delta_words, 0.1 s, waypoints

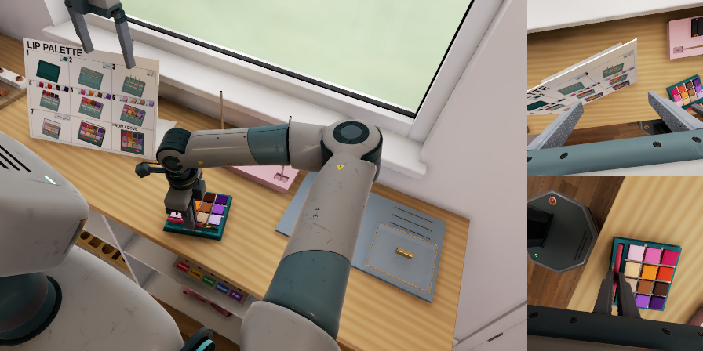R -142 764 496, 0 100 0, 16 0 99, 9. L -369 496 820, 0 100 0, 89 0 -45, 128. Base. Camera 813, 4 76 65, 100 -6 0

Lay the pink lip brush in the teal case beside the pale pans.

R right 1 down 8 near 1 close 8 L right 0 tipaway 0 B500500500
